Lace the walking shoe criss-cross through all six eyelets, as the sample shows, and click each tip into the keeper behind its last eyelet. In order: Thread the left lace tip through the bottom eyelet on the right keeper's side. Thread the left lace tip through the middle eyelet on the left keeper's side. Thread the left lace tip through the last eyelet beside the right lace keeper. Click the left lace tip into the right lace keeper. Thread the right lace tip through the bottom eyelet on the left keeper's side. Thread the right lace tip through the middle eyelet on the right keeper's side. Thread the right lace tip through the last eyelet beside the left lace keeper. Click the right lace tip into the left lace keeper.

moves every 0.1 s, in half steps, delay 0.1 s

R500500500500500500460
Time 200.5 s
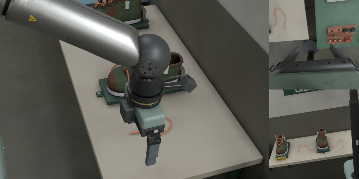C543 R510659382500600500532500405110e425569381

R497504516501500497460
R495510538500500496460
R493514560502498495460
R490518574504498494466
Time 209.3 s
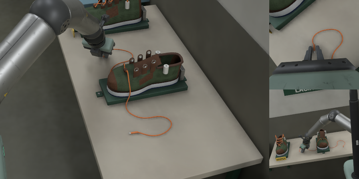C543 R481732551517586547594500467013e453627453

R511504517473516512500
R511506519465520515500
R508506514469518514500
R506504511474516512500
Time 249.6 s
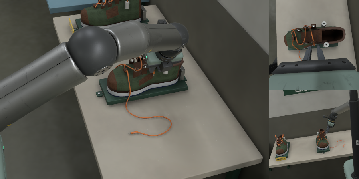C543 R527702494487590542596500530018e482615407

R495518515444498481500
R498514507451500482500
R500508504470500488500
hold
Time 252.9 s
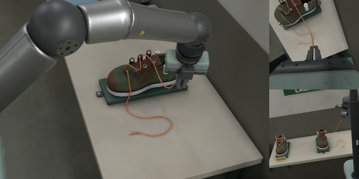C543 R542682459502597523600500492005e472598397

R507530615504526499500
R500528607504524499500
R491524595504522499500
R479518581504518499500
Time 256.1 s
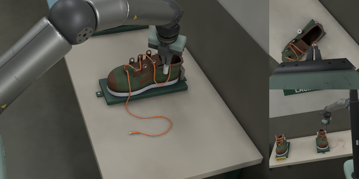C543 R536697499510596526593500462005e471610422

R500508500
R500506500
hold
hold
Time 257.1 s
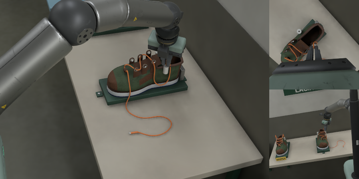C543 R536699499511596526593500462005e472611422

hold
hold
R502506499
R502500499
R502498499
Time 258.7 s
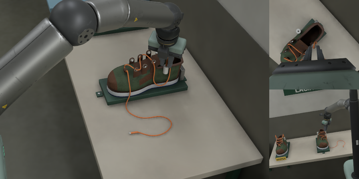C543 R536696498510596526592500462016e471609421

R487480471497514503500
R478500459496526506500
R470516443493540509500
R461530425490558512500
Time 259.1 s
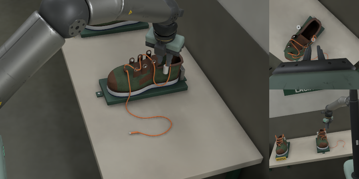C543 R532694490511597522585502448019e466601418

R453538409486570514500
R447546400487574516500
R447556400487570516500
R453566409488556513500
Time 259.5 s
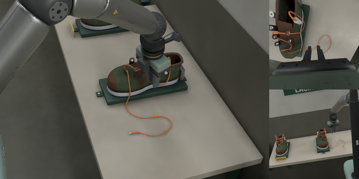C543 R521703470508599507547503412019e458594418

R459574424491540510500
R470578443496522506500
R479572461499508503500
R486556475
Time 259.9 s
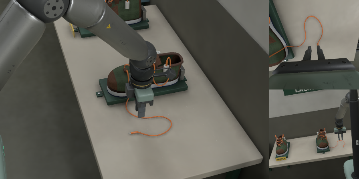C543 R513719455502600501522500402019e460596418

R492536484
R495518493
hold
R500500500
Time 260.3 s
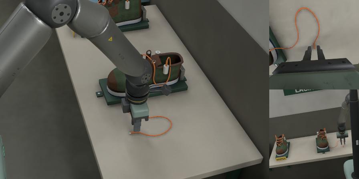C543 R511726452502600501522500402019e462598419

hold
R500500500500500500493
R500508500
R502516499
R504520499499498498500
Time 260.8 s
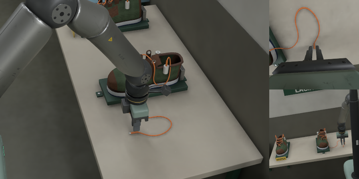C543 R511728452502600501522500402012e463599419

R503520501
R501518502
R500514500
R502510499
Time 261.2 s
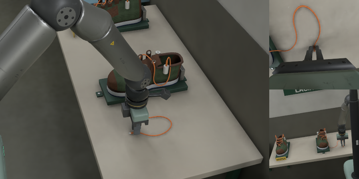C543 R512732452503600501523500403012e464601421

R503508501
R505504502
R507500502
R511502502
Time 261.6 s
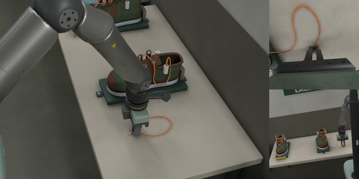C543 R513733452503600501523500403012e465603421

R511500502
R511500502
R509500501
hold
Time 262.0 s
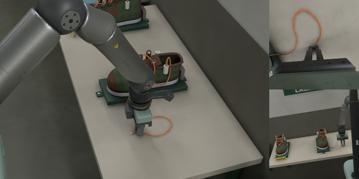C543 R515733452503600501523500403012e466604421

hold
R500500500
hold
R501500502500498500506
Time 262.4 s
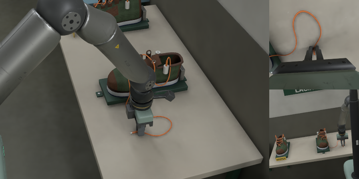C543 R515733452503600501523500403012e466604421

R501500504500490500500
R505500507500482500500
hold
R501500502500496500500
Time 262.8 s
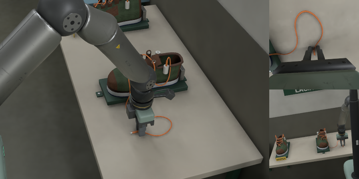C543 R516733453503600501531500405018e467604421

hold
R500500500500500500494
hold
hold
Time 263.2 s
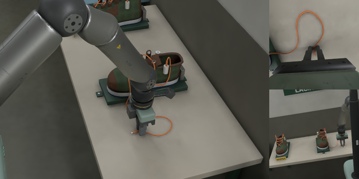C543 R516733453503600501532500405012e467604421

hold
R500500500500500500488
hold
hold
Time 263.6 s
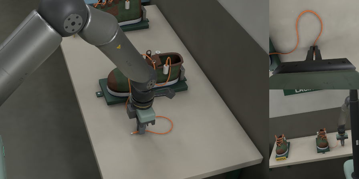C543 R516733453503600501531500405005e467604421

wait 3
R500482500501508497500
R499460503500518496500
R494442513500534494500
R488434524500550494500
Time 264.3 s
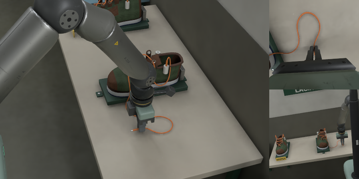C543 R516727454506600501521500402005e461599421

R480428537497566493500
R476426550497580493500
R473424559496586491500e428484542
R473426559496590491500e434492542
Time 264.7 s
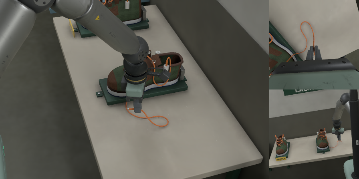C543 R511711463510599495468499405005e446593430

R473436559495590491500
R475450563493590494500
R480470565492590495500
R483486564492586495500
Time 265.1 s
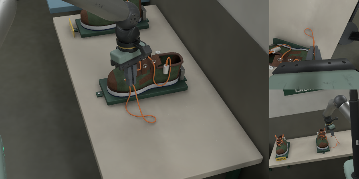C543 R506697477509598483415499448005e436598442

R488496560492574495500
R494502553492556496500
R508508548493532498500
R519512544493510498500
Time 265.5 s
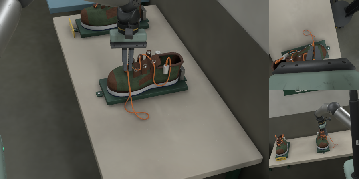C543 R504697490501597474400500496005e438611452

R522510535496500500500
R520508525497496499500
R511506513
R502502506500498500500
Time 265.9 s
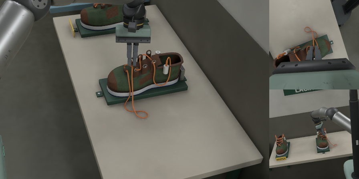C543 R508699497502596471400500496005e442620455

R500500500
hold
hold
R499506503500504500500
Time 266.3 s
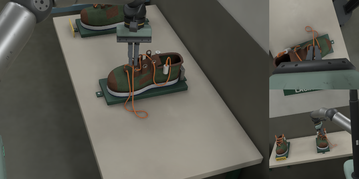C543 R508699497501596471400500496005e442620455

R500510506500508500500
R500510506
R501508504503500501500
R502508506506494500500
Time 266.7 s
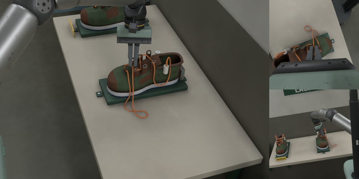C543 R508701499500596472400500499005e443622456

R504506509509490501500
R503506514513484501500
R504506516515480501500
R502508516518476502500
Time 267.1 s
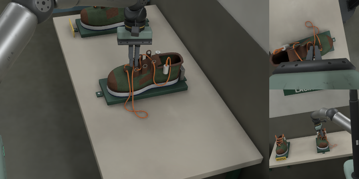C543 R509702501502598481401500487005e443619454

R501508519520476503500
R498504518518478504500
R497504516515482505500
R498502511508490504500
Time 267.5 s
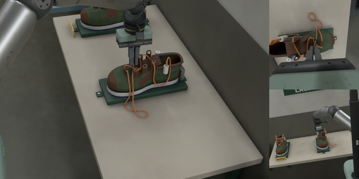C543 R508704505502600494404500471005e445615451

hold
R499500503
hold
hold
hold
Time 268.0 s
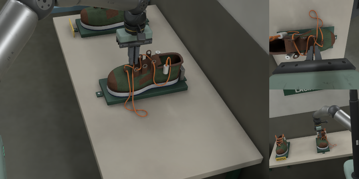C543 R508704506501600495405500470005e445615451

R500500500500500500510
R500500500500500500507
hold
hold
R500492500
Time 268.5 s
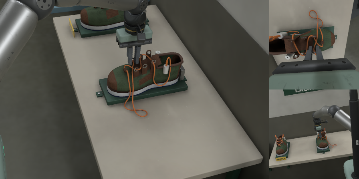C543 R508704506501600495405500470012e445615451

R501476497
R501468497500500500514
R500470500497500499500
R496480512490500495500
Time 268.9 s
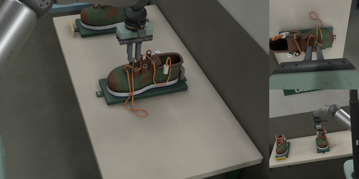C543 R509699505501600495405500470026e444613450

R491494527481500494500
R489504532476500492500
R492506529476500492500
R493504520483500496500
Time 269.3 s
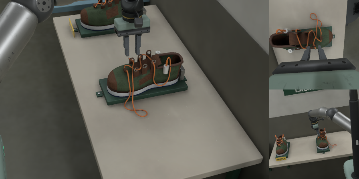C543 R507697511506598480405500470026e444625458

R497504510493500498500
hold
hold
hold
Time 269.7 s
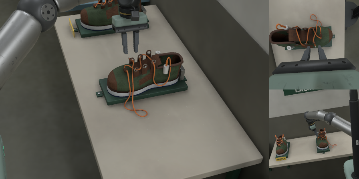C543 R506698513508597475405500470026e444629459

R497518499515484505493
R495534498528472511500
R496530495520480507500
R499526498508492504500
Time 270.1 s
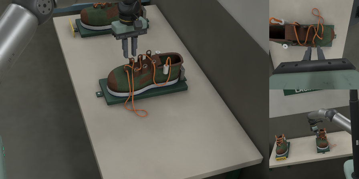C543 R506703512505599489410500457019e443620455

R498516501
hold
R500500500
hold
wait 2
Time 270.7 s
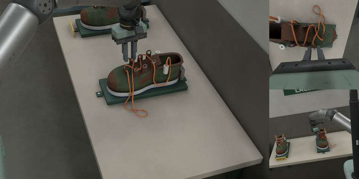C543 R505705512505599490410500456019e443621455

R503500501502500499481
hold
R502500499500500500500
R500500500
hold
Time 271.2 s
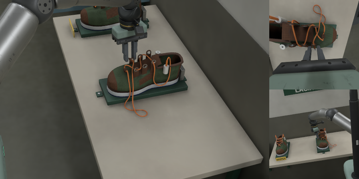C543 R506705512505599490410500456019e444620455

hold
hold
hold
hold
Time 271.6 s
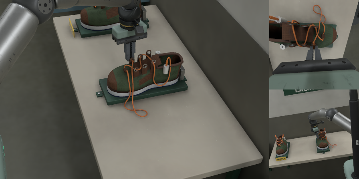C543 R506705513505599490410500456005e443620455

hold
R494502517
R484508538502498499500
R472522557506494500500
R462534570513492500500
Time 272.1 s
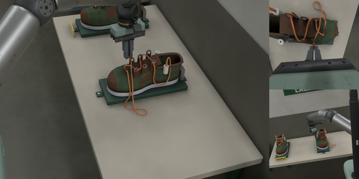C543 R502708520505600492411501454005e443625458

R456544581516490498500
R450550589516488498500
R450552589517488500500
R454548582517490500500
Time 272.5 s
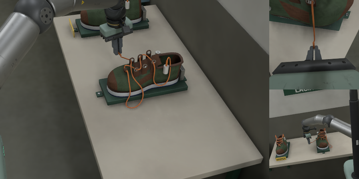C543 R492718539506600505415508448005e440636463

R463538567515492499500
R470530552511492500500
R485524527505494502500
R499520503500494504500
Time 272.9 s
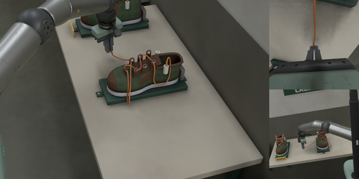C543 R485725550505599512418512444005e439646466

R511516477494494507500
R519514459491494510500
R520512456489496511500
R516516464490496508500
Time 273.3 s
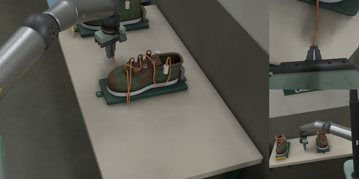C543 R489729543498600507420503440005e444648464

R507522480
R504522492
R502516499
hold
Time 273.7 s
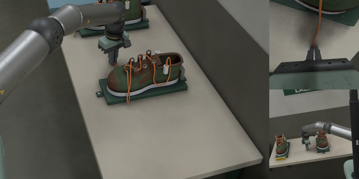C543 R490733541497600504421500439005e446650464

hold
R500500500500500500510
R500500500500500500507
hold
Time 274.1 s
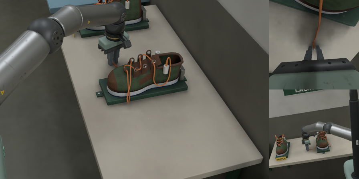C543 R490733541497600504421500439012e446650464

hold
R503500497499500498500
R508500488497500497500
R514500482494500496500
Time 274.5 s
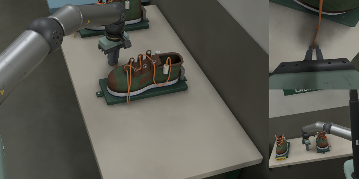C543 R491733539498600503421500439012e445649464

R518502478494500496500
R516502479494500496500
R514500482494500496500
R510500488
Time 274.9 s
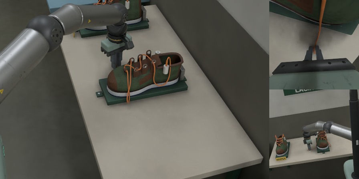C543 R494733535501600499421500439012e446648464

hold
hold
hold
R500502500499500498488
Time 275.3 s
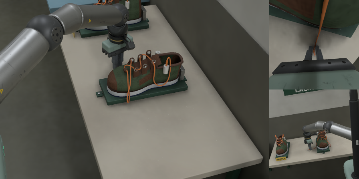C543 R495733534501600498421500439012e446647464

hold
hold
hold
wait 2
R502498499500498500500
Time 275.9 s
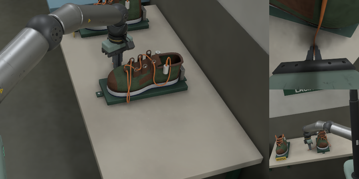C543 R495733534502600498421500439005e445647464

R505482496497488499500
R507462495497476499500
R510446492499458496500
R513440489498438494500
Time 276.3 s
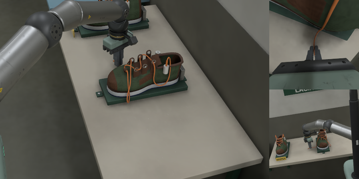C543 R496726533504600497434501424005e445642463

R513436489498424494500
R517436489500416494500
R517438489500414494500
R517438489500412494500
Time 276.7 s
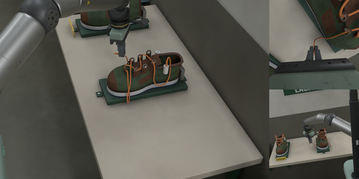C543 R500711531510599502491502400005e445628458

R517440489500410494500
R518440487500410494500
R516448485502412495500
R516454481502412495500
